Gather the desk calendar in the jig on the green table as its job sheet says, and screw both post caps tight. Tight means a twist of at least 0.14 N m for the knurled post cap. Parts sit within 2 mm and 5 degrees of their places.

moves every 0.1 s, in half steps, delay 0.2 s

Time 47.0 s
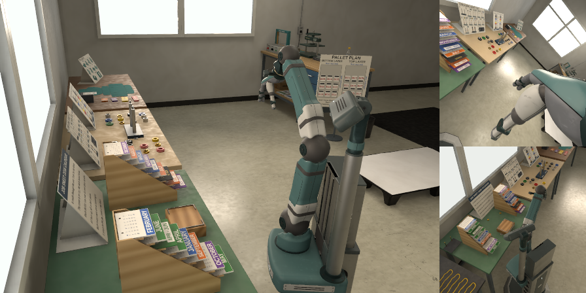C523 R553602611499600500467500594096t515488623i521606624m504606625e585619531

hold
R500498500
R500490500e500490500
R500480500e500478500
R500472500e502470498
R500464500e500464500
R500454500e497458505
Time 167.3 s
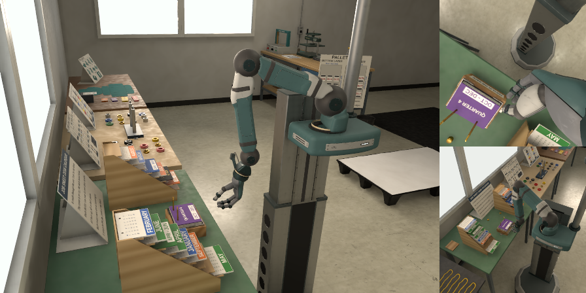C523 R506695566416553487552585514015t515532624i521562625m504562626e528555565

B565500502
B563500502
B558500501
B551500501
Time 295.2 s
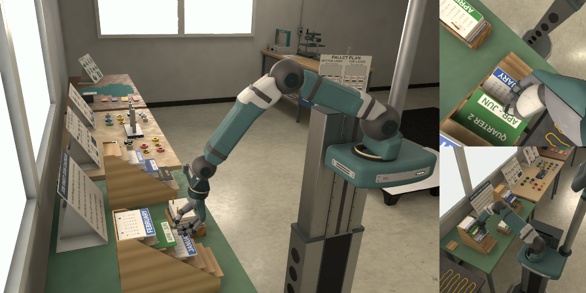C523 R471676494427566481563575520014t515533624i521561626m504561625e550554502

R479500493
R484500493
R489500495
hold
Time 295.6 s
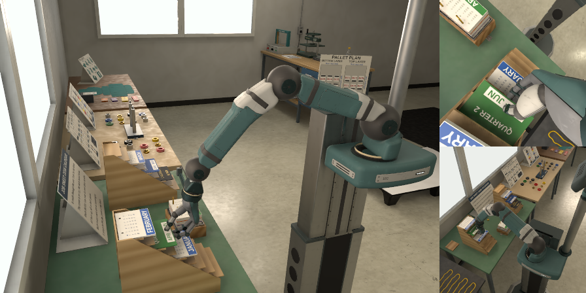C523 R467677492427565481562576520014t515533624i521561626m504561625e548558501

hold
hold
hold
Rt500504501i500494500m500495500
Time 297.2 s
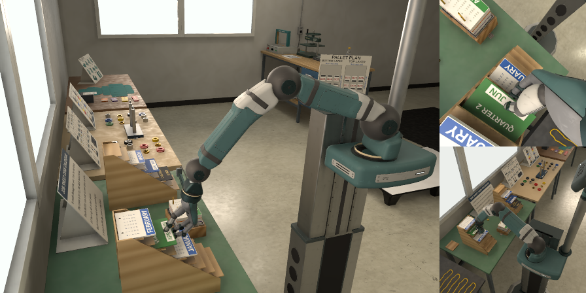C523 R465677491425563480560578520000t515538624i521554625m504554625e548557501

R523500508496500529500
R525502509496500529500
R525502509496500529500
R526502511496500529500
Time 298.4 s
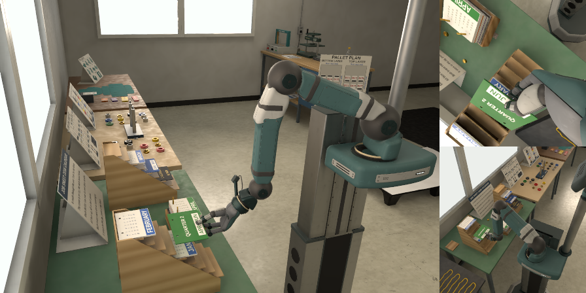C523 R492677501402510481508599512000t515540624i521552624m504553624e549554504

R587546531500506504500
R583550530499506502500
R583550530499506502500
R579548528500506500500
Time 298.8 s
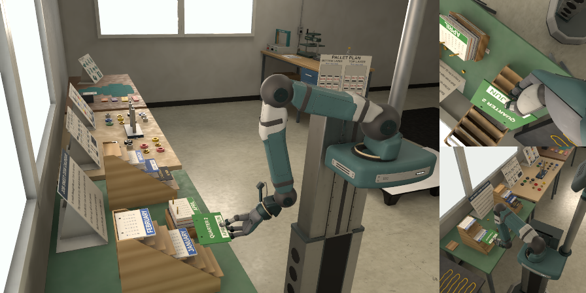C523 R509683507401506484504599512000t515540624i521552624m504553624e545565507

R566540524500506500500
R547530518
R526516509500502500500
hold
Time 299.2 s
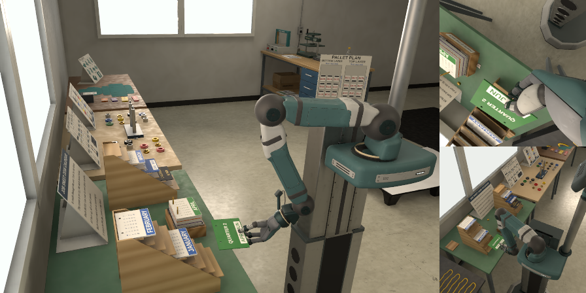C523 R527694513401505489504599512000t515540624i521552624m504553624e542580511

hold
hold
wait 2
B494500500
B484500500
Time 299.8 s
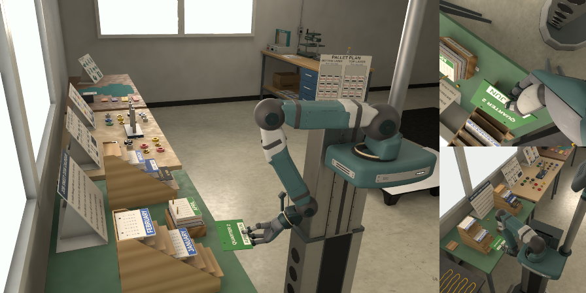C523 R529695514401505490504599512000t515540624i521552624m504553624e542584512

B473500500
B463500500
B453500500
B446500500
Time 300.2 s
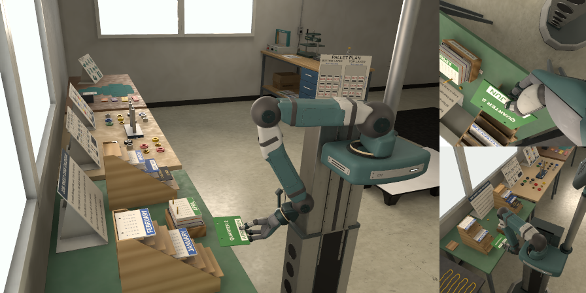C523 R526695522401505490504599512000t515540624i521552624m504553624e540584518

B440500500
B436500501
Rt501519492i499490496m501494497 B435500501
B435500500
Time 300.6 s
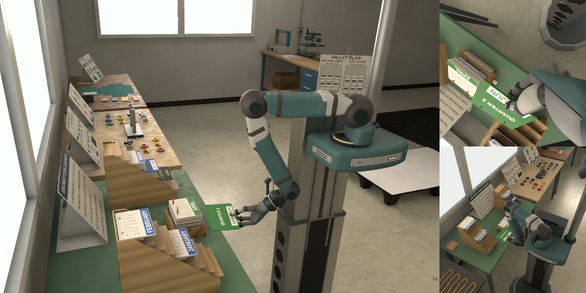C523 R518695545401505490504599512000t515540624i521552624m504553624e532584539

B437500500
B441500500
B447500500
B455500500
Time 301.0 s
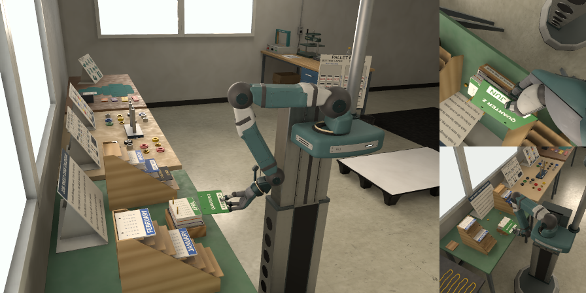C523 R508695571401505490504599512000t515540624i521552625m505553624e523584566

B465500501
B475500501
B486500500
R501500498
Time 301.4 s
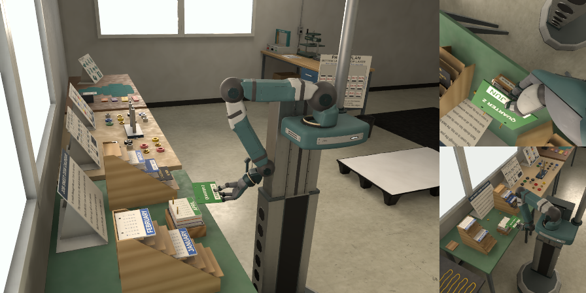C523 R502695588401505490504599512000t515540624i521552625m505553624e516584584

hold
hold
hold
hold
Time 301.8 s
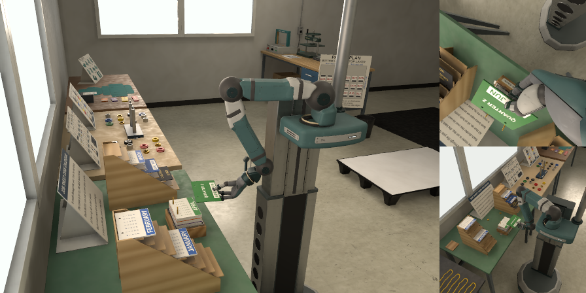C523 R501695590401505490504599512000t515540624i521552625m505553624e515584588

R481492489501496494500
R459486473501494487500
R445480467501492483500
R437478464500492480500
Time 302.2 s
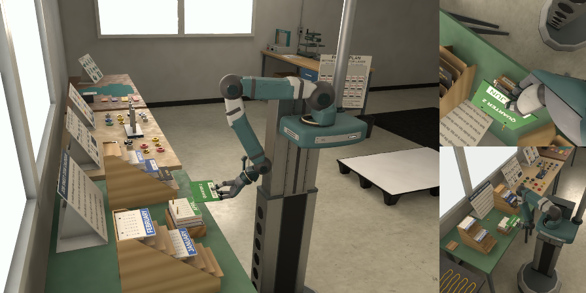C523 R498694589401508488507599512000t515540624i521552625m505553624e515581587

R438482466501492483500
R445490471502494486500
R455498478500496489500
R465504485501498492500
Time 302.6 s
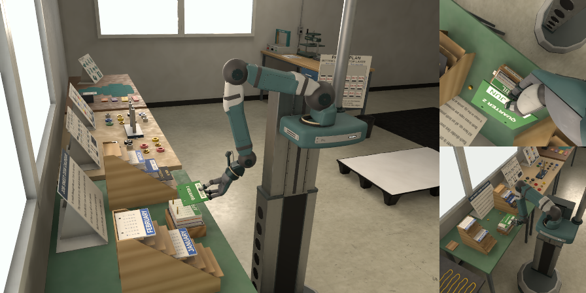C523 R486691581404521482519597513000t515540624i521552625m505553624e518566582

R481502494
hold
R500500500500500500500
hold
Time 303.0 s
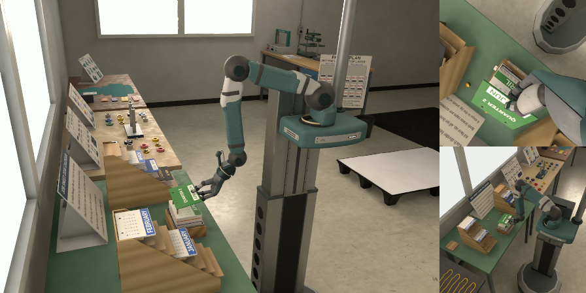C523 R479692579405525481523596514000t515540624i521552625m505553624e519562580

hold
hold
R501506498
R501512498
R501516498
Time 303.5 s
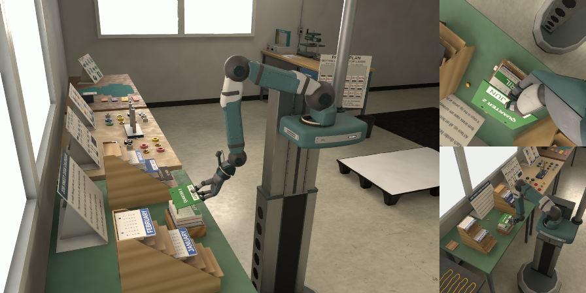C523 R479692579405526481523596514000t515540624i521552625m505553624e519562580

R500516500
R502516501
R500516500t503519492m500495497
R500516500
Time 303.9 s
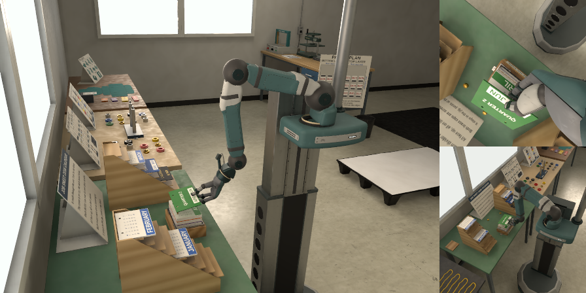C523 R480695578405526481523596514000t515540624i521552625m505553624e518566580

R500514500
hold
hold
hold
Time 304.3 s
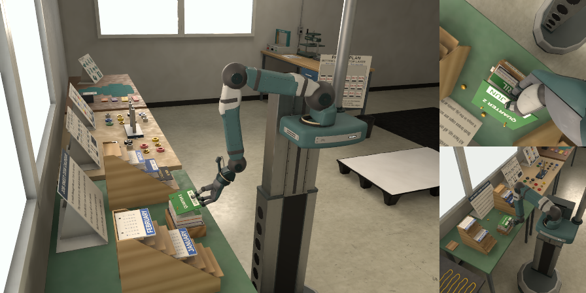C523 R479699578405525481523596514000t515540624i521552625m504553624e517569580

R501502498499500497500t501510497i500495498m500497499
R500502500501500494500t501500500i500499500m500499500
R500500500501500494500t500498500i500502500m500502500
R498500499501500494500t500497500i500504500m500504500
R498500499501500492500t500495500i500507500m500507500
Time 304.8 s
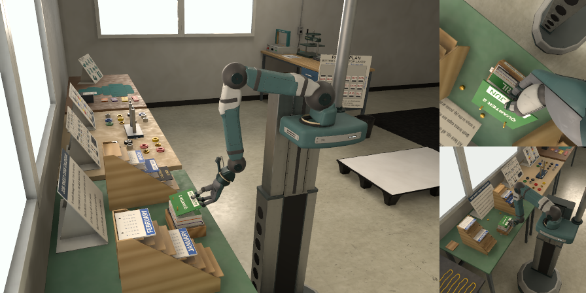C523 R480699578406528481525596514000t515538624i521553625m504553624e517569580

R498500499501500487500t500495500i500507500m500506501
R498502499502500486500m500504501
R499502502502500486500
R499500502502500486500m500501500
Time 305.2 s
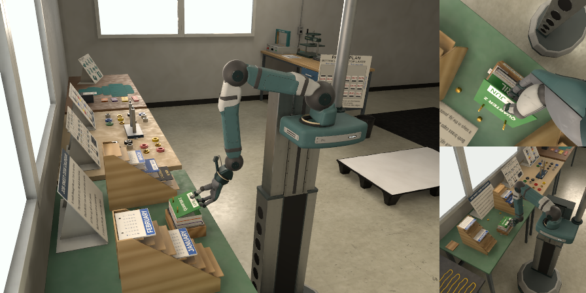C523 R479699578407533481530594515009t515534624i521558625m504558624e518566580

R498500499502500486500m500502500
R498500499502500486500
R497500501502500486500i500500501m500502501
R504502502501502487500m500502501
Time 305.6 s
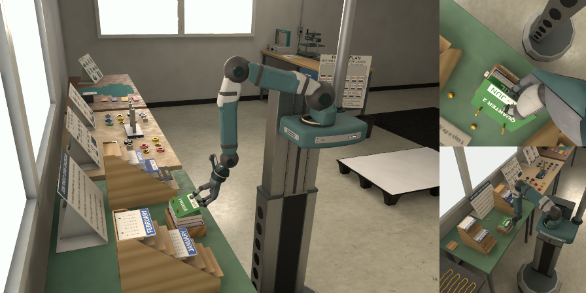C523 R479700578412544482541590516014t515532624i521561625m504560625e519563580

R509502504501502487500
R516504507
R526502509500502496500m500499500
R542494514
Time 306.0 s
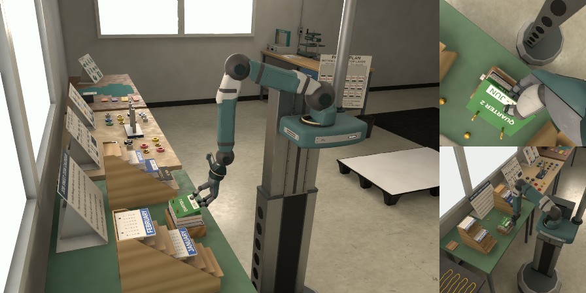C523 R480701579417553483550585516015t515532624i521562626m504562625e520561580

R555484520501504498500
R562478523500504500500
R558478521501504503500
R544482515500504504500
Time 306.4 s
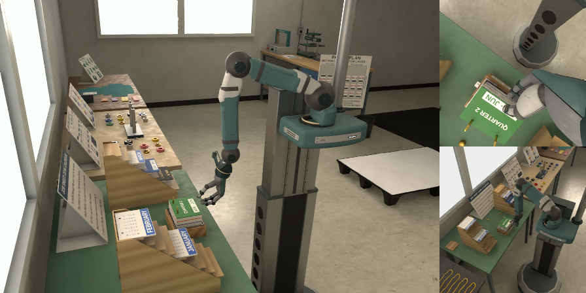C523 R489699582418555484553584516015t515532624i521561626m504562625e520558582

R526490509
R511496505
hold
hold
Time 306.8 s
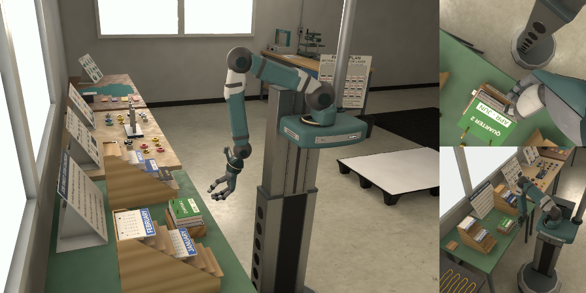C523 R498696585416553486551585514015t515532624i521561626m504562625e521555584

hold
hold
B497500500
B489500500
B477500500
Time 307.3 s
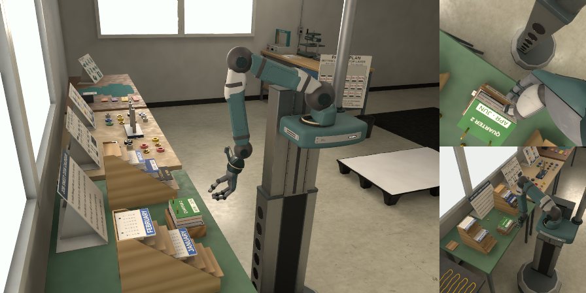C523 R499695586416553486551585514015t515532624i521561626m504562625e521555584

B465500500
B455500500
B447500500
B441500500
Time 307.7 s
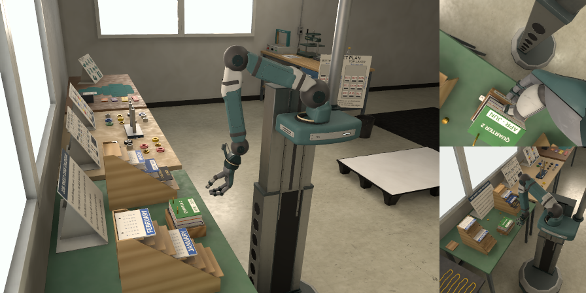C523 R495695597416553487551585514015t515532624i521561626m504562625e518555593

B437500500
B436500500
B437500500
B440500500
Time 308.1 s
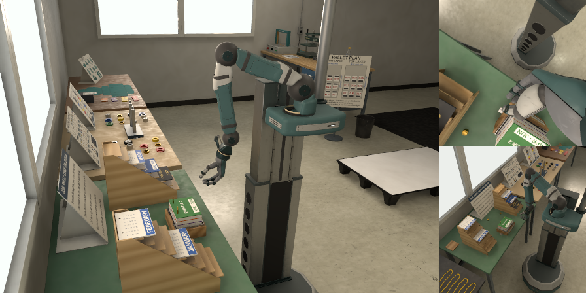C523 R486695621416553486551585514015t515532624i521561626m504562625e510555617

B446500500
B454500500
B464500500
B475500500
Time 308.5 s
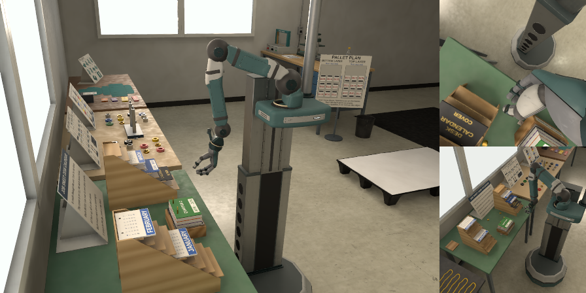C523 R477695645416553486551585514015t515532624i521561626m504562625e501555641

B488500500
hold
hold
hold
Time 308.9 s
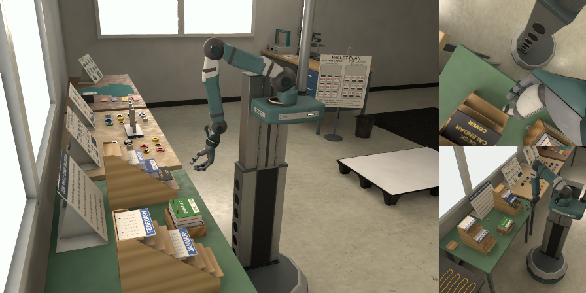C523 R474695654416553486551585514015t515532624i521561626m504562625e497555652

hold
hold
hold
R496498498
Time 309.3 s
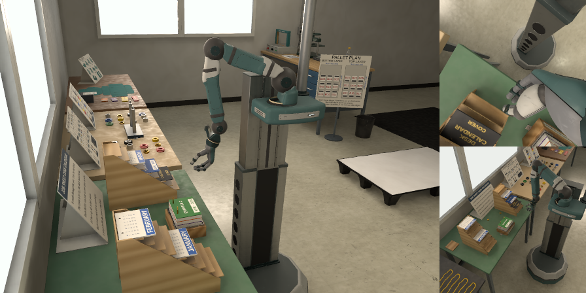C523 R475695653416553486551585514015t515532624i521561626m504562625e497555652

R474486495500498500500
R448474490501498498500
R427464483500498496500
R415458480500496496500
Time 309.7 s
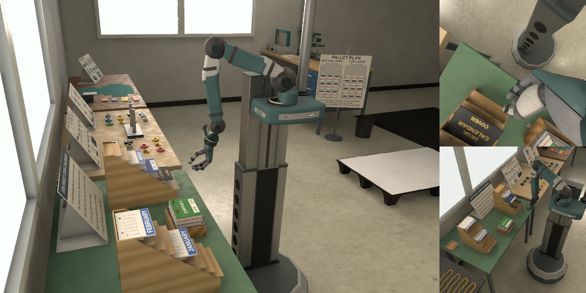C523 R471693652416553486551585515015t515532624i521561626m504562625e498554652

R409456479
R409456479501496498500
R411456478500496496500
R411456478500498496500
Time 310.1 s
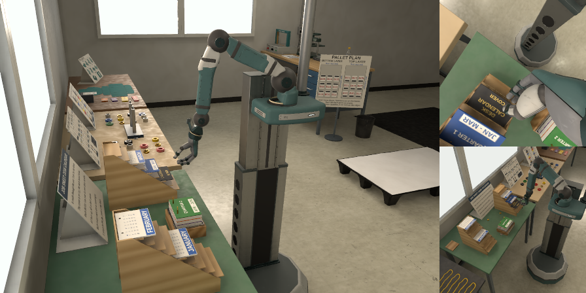C523 R455686649418555484553583516015t515532624i521561626m504562625e501547650

R413464479500498496500
R416474478501498492500
R424488480500498489500
R435496480500498489500
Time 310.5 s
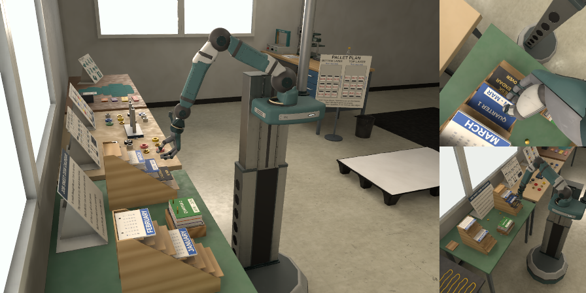C523 R433676644421559483556581518015t515532624i521561626m504562625e503545649

R454502484502498490500
R474502491501498494500
R489500495
hold
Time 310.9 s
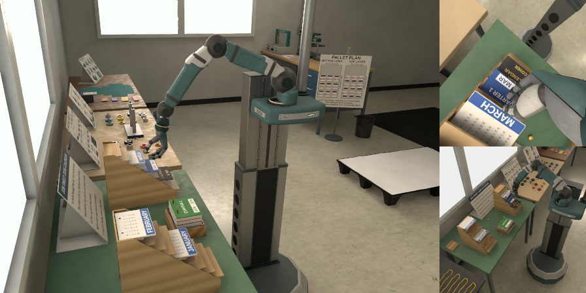C523 R421676640426565482562576519015t515532624i521561626m504561625e499552647

R500500500
hold
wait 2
R488504497
R476508494
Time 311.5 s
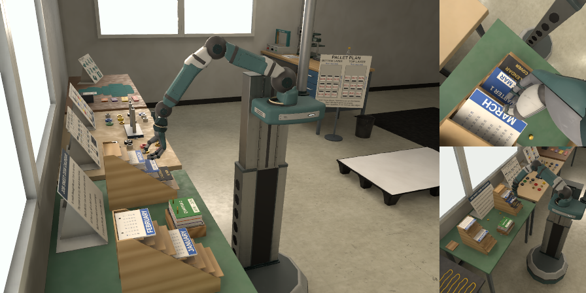C523 R420676639426565482563576519015t515532624i521561626m504561625e499553647

R475508493501498498500
R477504492
R479502493
R481500494
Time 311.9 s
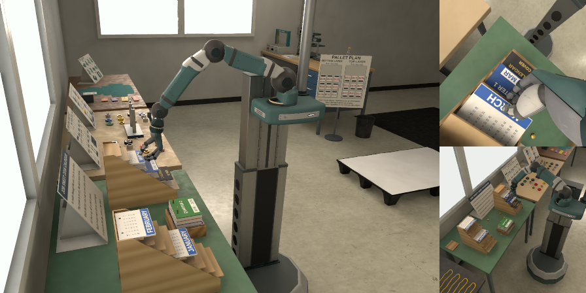C523 R416677638427566482563575520015t515532624i521561626m504561625e497556646

R489500495
R496500498
hold
hold
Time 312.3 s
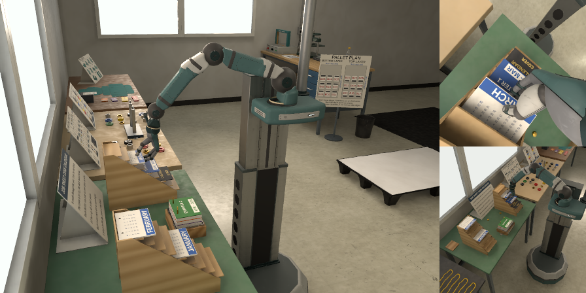C523 R412677637427566482563575520015t515532624i521561626m504561625e496560646

Rt500504501i500494500m500495500
hold
Rt500505500i500493499m500494500
Rt500502499i500498499m500494500
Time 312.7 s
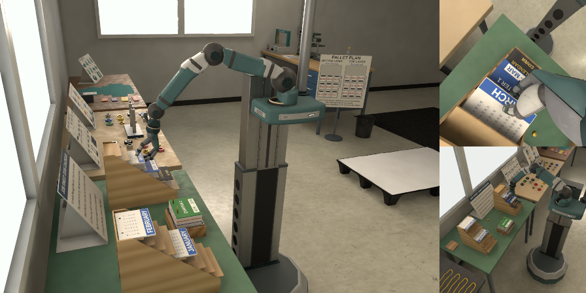C523 R412677637427566482563575520011t515533625i521559626m504559626e496560646

Rm500494500
Rt501507498i500495499m500499499
Rt501516496i500490497m500498498
Rt502523492i499486495m500496496
R504500502499500506500t502523491i499485494m500494496
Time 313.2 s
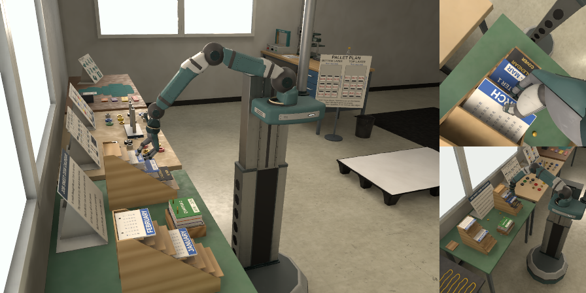C523 R412677637427566482563575520006t515534625i521556626m504554626e496560646

R510502502498500514500
R515502505497500521500
R519500506498500525500t502521492m501494497
R523502508496500529500
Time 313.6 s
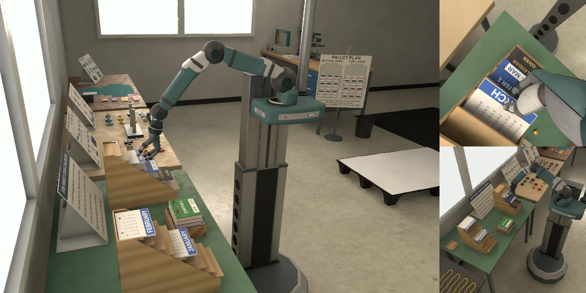C523 R413677637422560481557580519002t515537624i522554625m504554625e497558646

R525502509496502529500
R524502510496502529500
R524500510496500529500
R530502511496500529500
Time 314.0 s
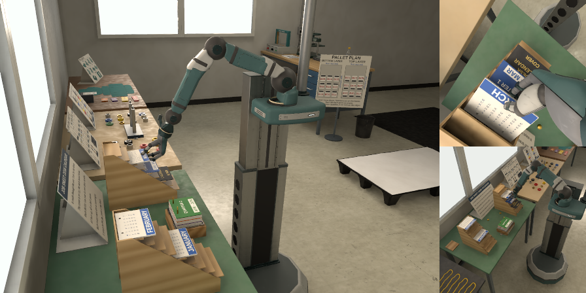C523 R417677639411541480538591516000t515538624i522553625m504553624e498554646

R540502513497502527500
R551502518497502523500
R560500522498502519500
R574502526499504517500
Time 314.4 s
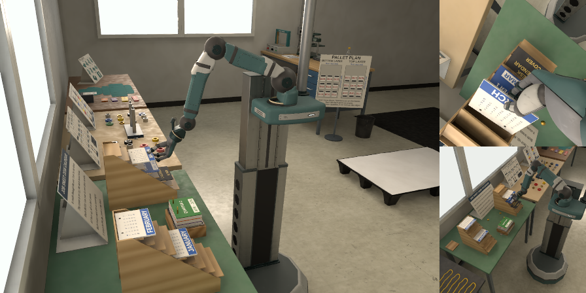C523 R425676641404521480519597513000t515538624i522553625m504553624e498554647

R585508531499504517500
R590518533499506517500
R590530533499506513500
R589542531499506506500
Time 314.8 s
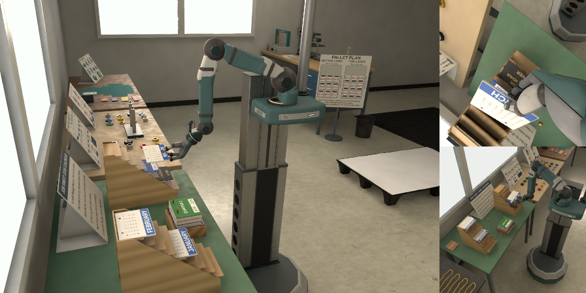C523 R441677647402509483507599512000t515538624i522552625m504553624e497555649

R585548531499506502500
R583552530500506500500
R583552530500508500500
R576546527499508502500
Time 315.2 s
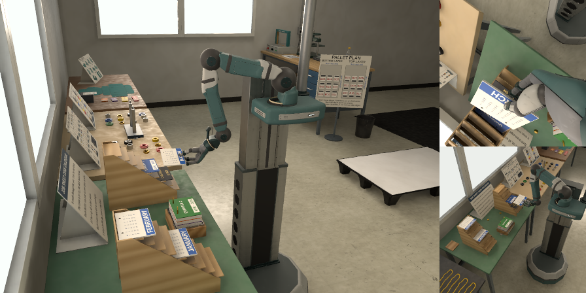C523 R458685653401505487503599512000t515538624i522552625m504553624e493567653

R558536521
R536522513500504500500
R515510506t504520492
R504502502
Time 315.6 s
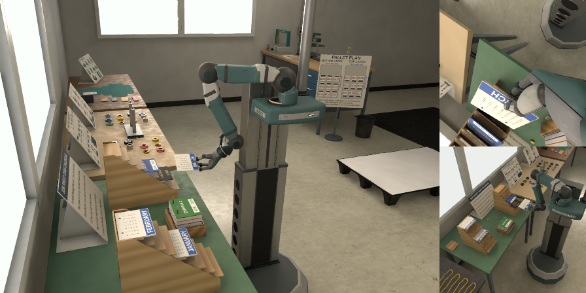C523 R475695660400504492503599511000t515538624i522552625m504553624e491582656

hold
hold
B503500500
B511500500
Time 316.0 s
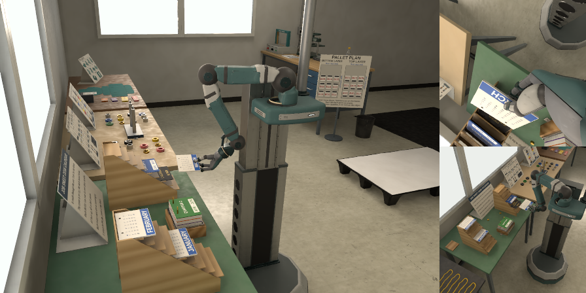C523 R476696660400504492504599511000t515538624i522552625m504553624e490584657

B522500500
B533500499
B544500499
B552500499
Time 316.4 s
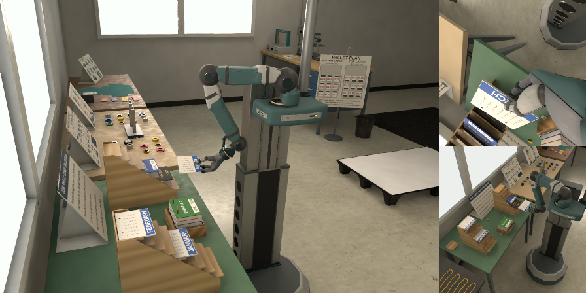C523 R478696654400505492504599511000t515538624i522552625m504553624e492584653

B558500499
B562500499
B565500499
B565500499
